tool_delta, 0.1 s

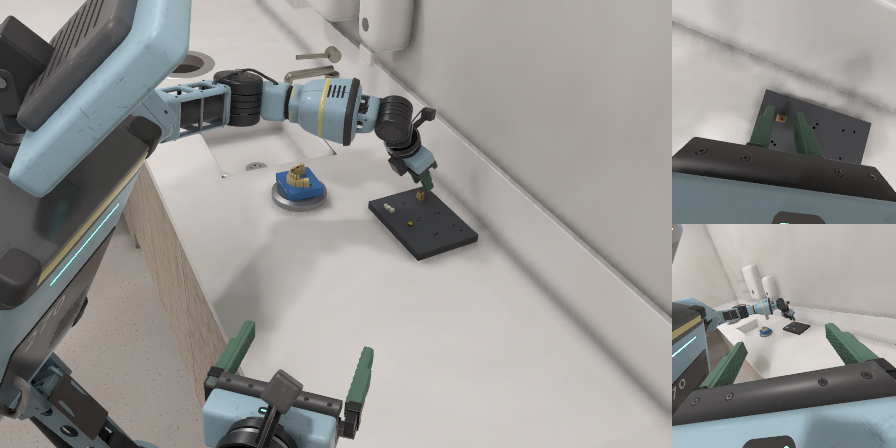R -6 517 475, 26 7 96, 97 -1 -26, 110. L 229 852 1283, 40 87 28, 55 1 -83, 28. Base. Camera 917, 3 61 79, 100 -5 0

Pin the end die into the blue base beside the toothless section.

R500500500 L498499506500500500500 B500500500
